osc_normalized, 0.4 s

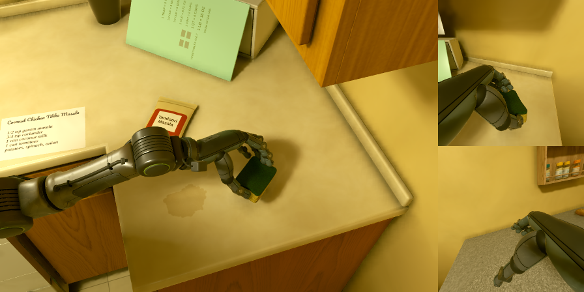R 627 -560 184, 52 53 -67, 82 -54 20, 114, tips 18 -13 147, 25 124 148, 5 125 149, -15 125 145, -33 123 122. L 705 320 79, 50 -39 -77, -77 -61 -19, 71, tips 18 -12 148, 25 -99 149, 5 -103 149, -15 -109 145, -33 -98 130. Camera 482 -132 855, 18 57 -80, 95 -30 0

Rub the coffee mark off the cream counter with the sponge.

[0.000, 0.000, 0.000, 0.000, 0.000, 0.000, -1.00, 0.000, 0.000, 0.000, 0.000, 0.000, 0.000, 0.000, 0.000, 0.000, 0.000, 0.000, 0.000, 0.000, 0.000, 0.000, 0.420, 0.082, -0.124, 0.000, -0.001, 0.247, 0.01, 0.000, 0.000, 0.000, 0.000, 0.000, 0.000, 0.000, 0.000, 0.000, 0.000, 0.000, 0.000, 0.000, 0.000, 0.000]
